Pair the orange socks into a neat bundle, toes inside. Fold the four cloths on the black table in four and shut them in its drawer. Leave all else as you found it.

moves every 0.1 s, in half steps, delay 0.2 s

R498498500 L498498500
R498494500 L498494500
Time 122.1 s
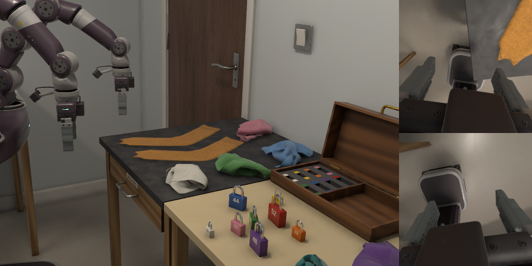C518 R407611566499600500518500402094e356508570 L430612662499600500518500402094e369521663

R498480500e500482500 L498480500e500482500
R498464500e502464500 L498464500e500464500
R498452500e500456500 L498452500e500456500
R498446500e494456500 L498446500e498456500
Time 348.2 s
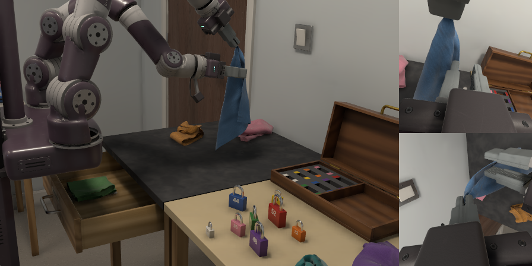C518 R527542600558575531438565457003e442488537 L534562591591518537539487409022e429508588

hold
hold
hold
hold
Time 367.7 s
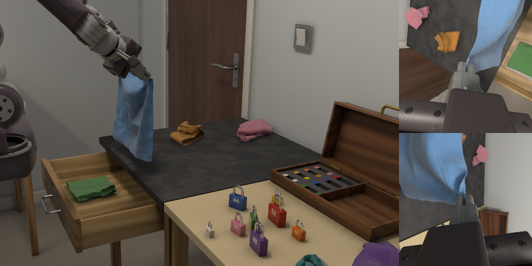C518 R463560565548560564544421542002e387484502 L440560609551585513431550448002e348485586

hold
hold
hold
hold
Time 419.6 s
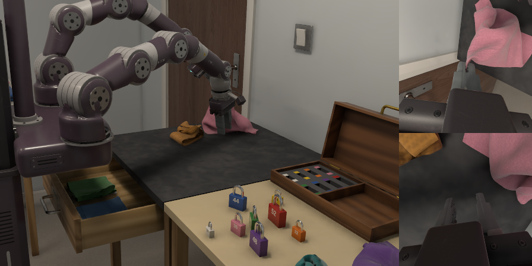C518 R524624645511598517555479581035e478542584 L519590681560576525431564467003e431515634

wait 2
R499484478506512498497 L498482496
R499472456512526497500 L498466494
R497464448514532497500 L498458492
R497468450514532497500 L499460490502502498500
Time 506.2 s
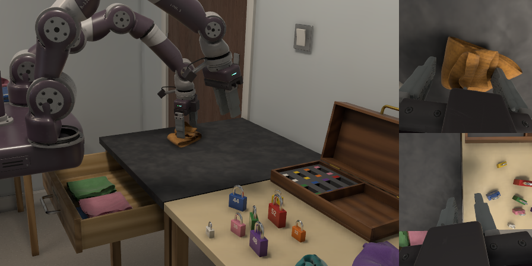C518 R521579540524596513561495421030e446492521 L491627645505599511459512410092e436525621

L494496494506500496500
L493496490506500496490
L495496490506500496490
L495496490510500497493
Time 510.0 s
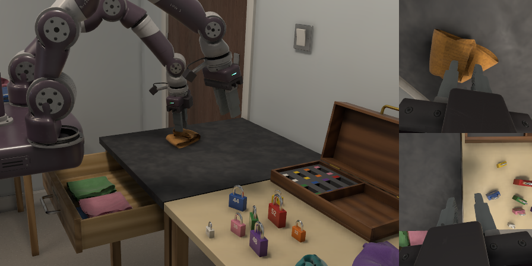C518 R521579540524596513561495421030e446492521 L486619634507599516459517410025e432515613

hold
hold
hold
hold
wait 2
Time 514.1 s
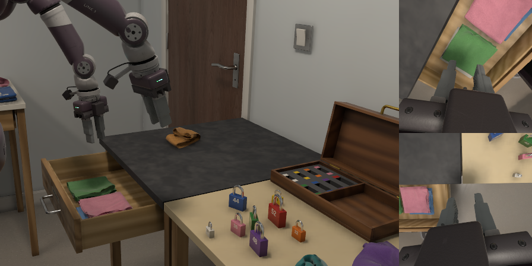C518 R478579517524596513561495421030e403492498 L418616587508600498435504424031e374500582

L450508451502518502500
L452516451504518502500
L452524451504516502500
L454530452506516502500
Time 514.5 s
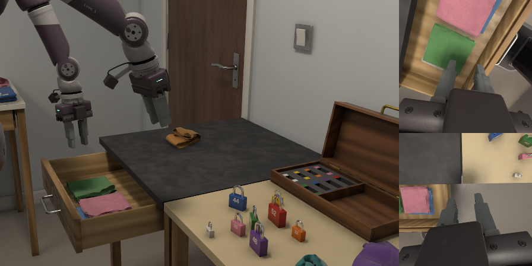C518 R478579517524596513561495421030e403492498 L409617577507600495426502432031e371498578

L456536452506516502503
L458542452504516500500
L458546454504516500500
L460548454506516500500
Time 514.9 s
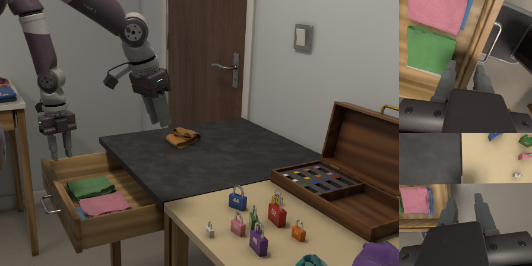C518 R478579517524596513561495421030e403492498 L398625565505600499418504443034e374502568

L464546456506516500500
L473530475
L488510493
hold
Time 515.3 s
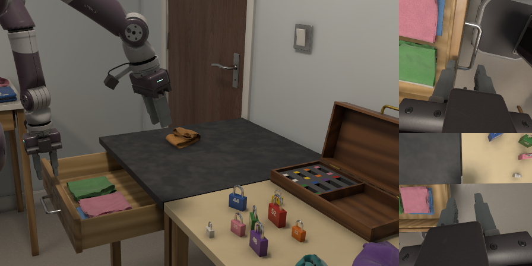C518 R478579517524596513561495421030e403492498 L391635557505600503412506453034e371510561

hold
L494518498500500500497
L488536495500500500494
L488542495
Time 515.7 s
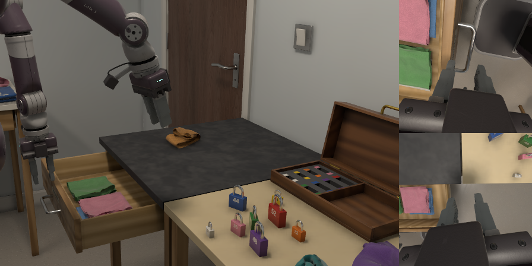C518 R478579517524596513561495421030e403492498 L390636556505600502412505454034e370511560

L492546498
L496552500
L498558500
L500552500
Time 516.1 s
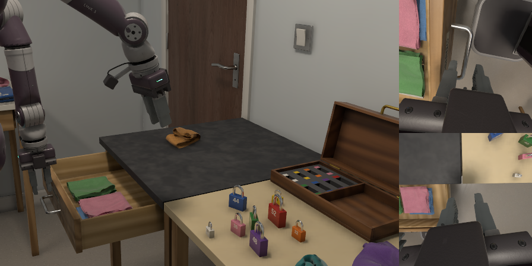C518 R478579517524596513561495421030e403492498 L388646555504600503412505454028e370520559

L498538500
L498520500
hold
hold
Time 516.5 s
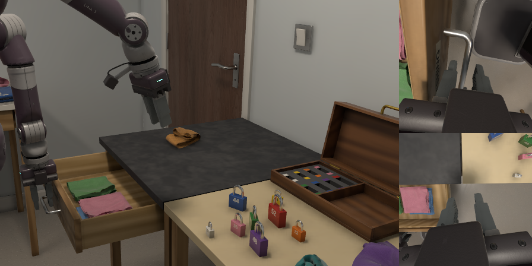C518 R478579517524596513561495421030e403492498 L388657555504600503411505454028e371531559

L498498502500500500472
hold
hold
hold
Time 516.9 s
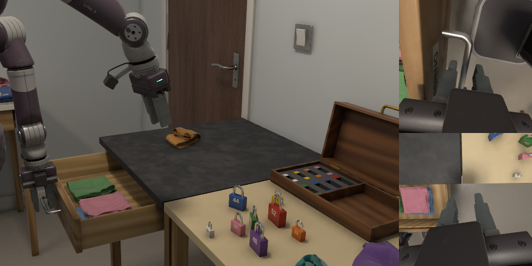C518 R478579517524596513561495421030e403492498 L388658555504600502412505453010e371532559

hold
hold
L508500504502504496500
L519498511504504492500
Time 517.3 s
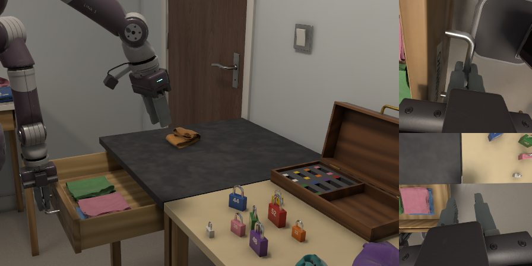C518 R478579517524596513561495421030e403492498 L388658555504600502412505452010e371532559

L529498516507506488500
L535498520505506486500e479512515
L539498520505504488500
L541498520507504488500
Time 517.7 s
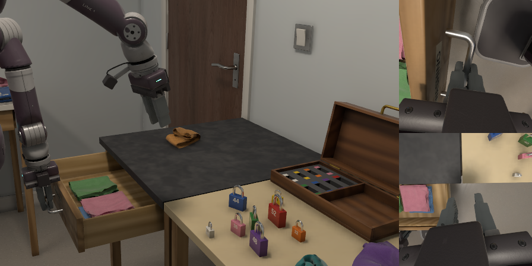C518 R477579517524596513561495421030e403492498 L391658556508600505413510452010e368534560

L545498524507504484500
L549498525507506482500
L551498527509506482500
L557498527509504480500
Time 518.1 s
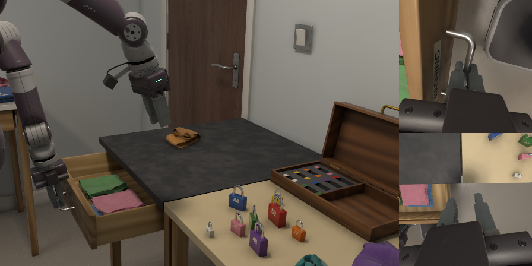C518 R478579517524596513561495421030e403492498 L400658561518598510414520453010e365537563

L561498529511504479500
L564498531513506477500
L566498531513506477500
L564496531511504477500
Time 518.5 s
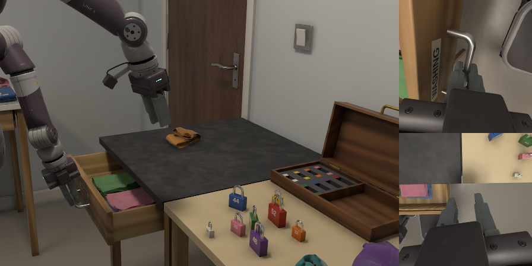C518 R477579517524596513561495421030e403492498 L411658567531594517418535455010e368541564

L563496529513504477500
L557496527513506477500
L551496523509506482500e518518505
L545494518507504488500e524510505
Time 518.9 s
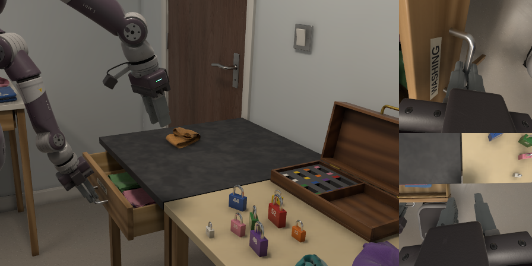C518 R478579517524596513561495421030e403492498 L422658573543587524424550458010e369544565

L541494516506504492500e524508505
L539494516504504492500e524506507
L537494514504504492500e520506507
L535494512504504492500e516506507
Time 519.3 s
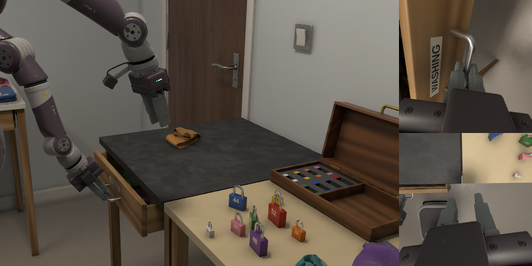C518 R478579517524596513561495421030e403492498 L430658578551581528428558461010e374547566

L532494510505504490500
L528494507505504490500
L520494503
hold
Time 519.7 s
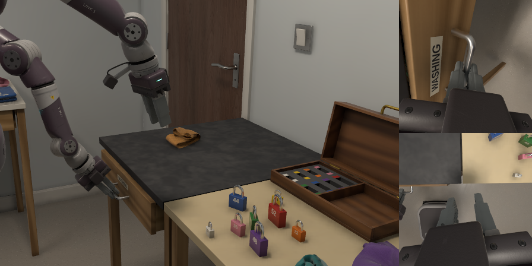C518 R478579517524596513561495421030e403492498 L437658581555578530432563463010e378550568

L510494499502504498500
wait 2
L514494501
L518494503
L520494503
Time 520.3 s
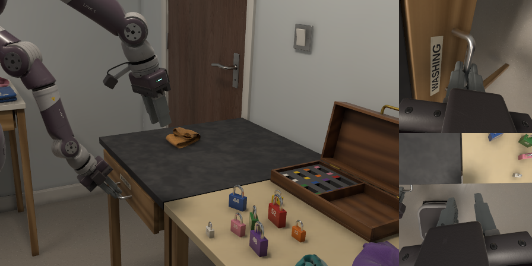C518 R478579517524596513561495421030e403492498 L438658581556577530432563463010e378550568

L518494503
L520494503
L520494503
L520494503
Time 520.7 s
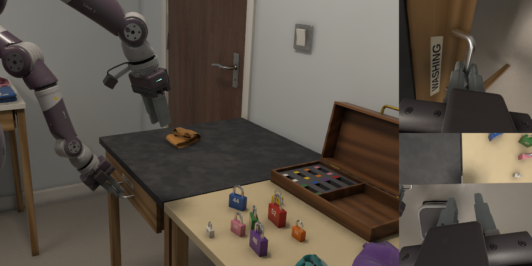C518 R478579517524596513561495421030e403492498 L440658583556577530432563463010e379550569

L518494503
L516494501
hold
hold
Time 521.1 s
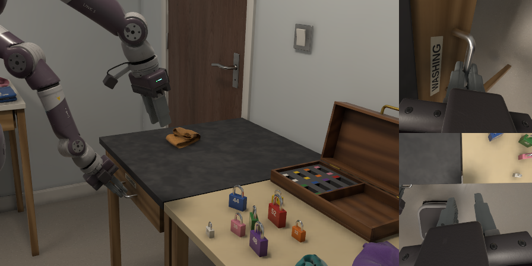C518 R478579517524596513561495421030e403492498 L442658584556577530432563463010e380551569

hold
L510494499
L512494499
L514494501
L514494501
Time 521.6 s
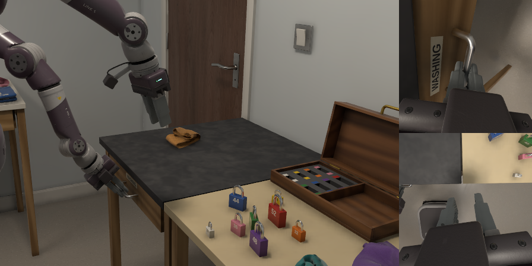C518 R478579517524596513561495421030e403492498 L442658584556577530432564463010e380551569

hold
hold
hold
L508494498
L502496498502504498522
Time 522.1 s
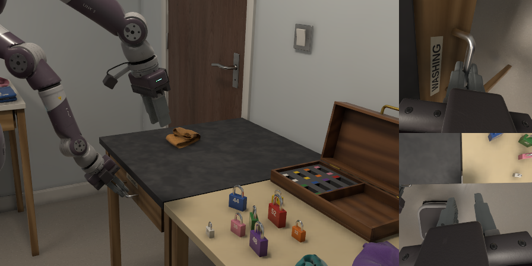C518 R478579517524596513561495421030e403492498 L443658584556577530432563463010e380551570

L500496496
L492500498
hold
L496498500
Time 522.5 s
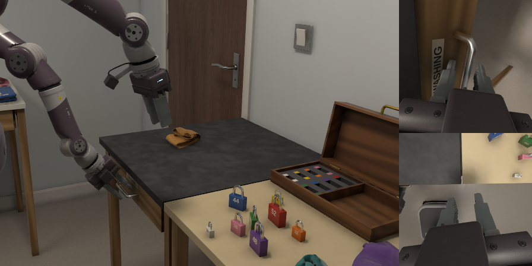C518 R478579517524596513561495421030e403492498 L443658584557577530432564464032e380551570

hold
hold
R498498500500500500505 L481478489
R498498500500500500510 L465456478
Re502502500 L459448478e481444485
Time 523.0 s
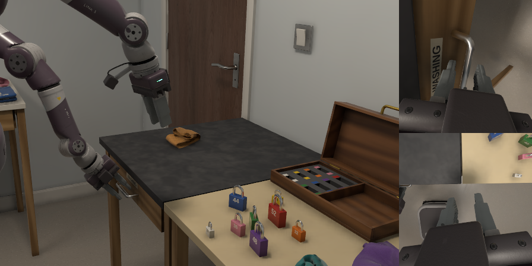C518 R478579517524596513561495421031e403492498 L442658583557577530432564465032e378549569

R494498502500500500504e498502500 L457450486500498502505e485442489
R492500502500506500500e496500500 L454448494494492508500e482434495
R486502501502510502504 L450448501487484515505
R474506501502512502500 L445446509485478521500
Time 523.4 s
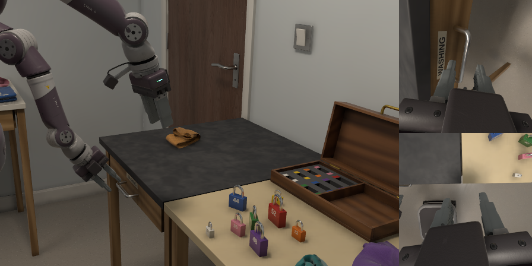C518 R478579517524596513561495421044e403493498 L435648579557577530432564465037e375540567

R464508500502512502503 L445446513485478521504
R458510500502510504500 L445446519485478521500
R456510500502510504504 L445444523485478521505
R458512502502512504500 L447448525485478521500
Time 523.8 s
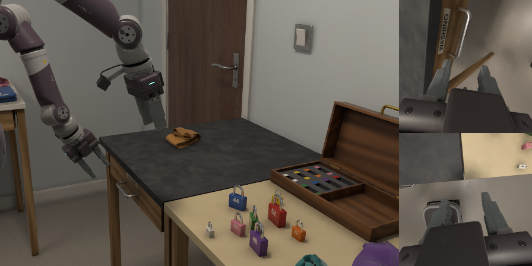C518 R473581517523596512554497416051e400492498 L424636581542586528430551449046e371523568

R458514502502512504503 L449450525485478521503
R462512502 L455454526483476513500
R466510502498502502500 L459456526484470503503
R466512504498500504500 L460456528484468499500
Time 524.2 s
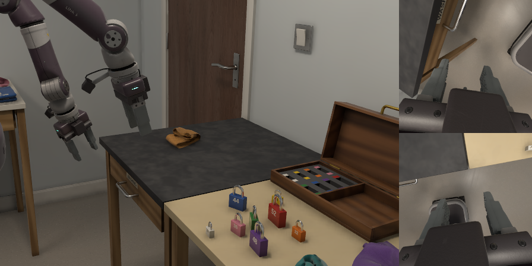C518 R463584517522597511546500411058e394490498 L412623586523595522434532432054e371503575

R468512504500500504504 L462456530484468499504
R468512504500500504500 L464460532484468501500
R470512504498500504503 L464460534484468501503
R470514506 L466462536484470499500
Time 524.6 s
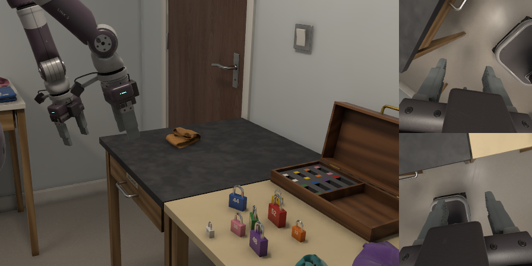C518 R456587518520597510546500411062e391489498 L404614593519597515452522415061e365493581

R470514506498500502500 L468464538484470499503
R468512508 L470462540484468499500
R470514508500500504505 L472464541484470497504e447488511
R472516509e500498504 L474466543484470497500e451492509
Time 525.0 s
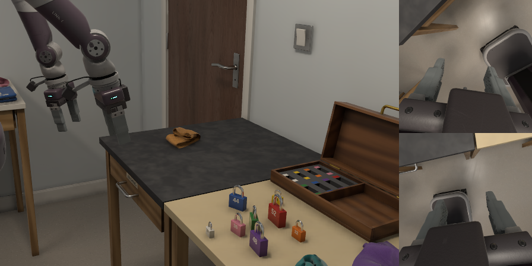C518 R451590519518598509546500411065e390489498 L398607600517598508471513405067e358488585

R474514507498500504500 L476470543486472499500e463494510
R484508503 L487482527492482500500e484496507
L493494510e496498504
Le502500500
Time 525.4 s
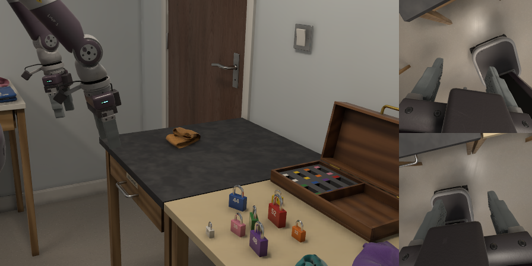C518 R444594521516598508546500411070e389489499 L393599610518598499494500400071e347486588

R498498498
R498498500
hold
hold
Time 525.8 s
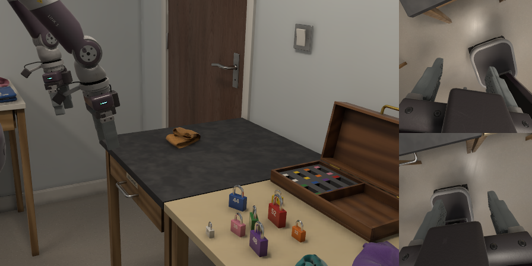C518 R444594521515599508546500411070e389489499 L392599610518598499495500400071e347486589

hold
hold
hold
hold
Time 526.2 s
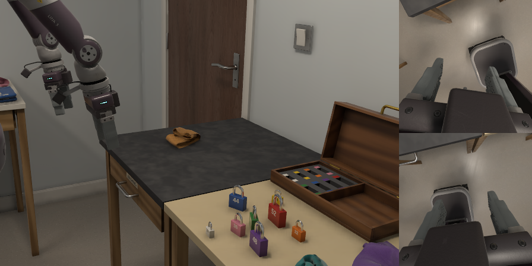C518 R444594521515599508546500411070e389489499 L392599610518598499495500400071e347486589

hold
hold
hold
hold
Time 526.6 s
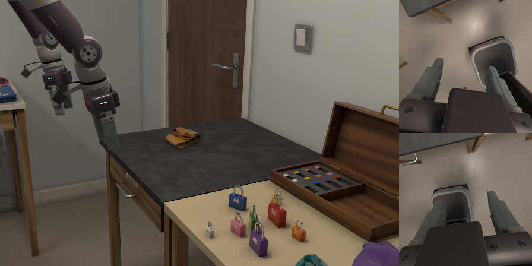C518 R444594521515599508546500411070e389489499 L392599610518598499495500400071e347486589

done
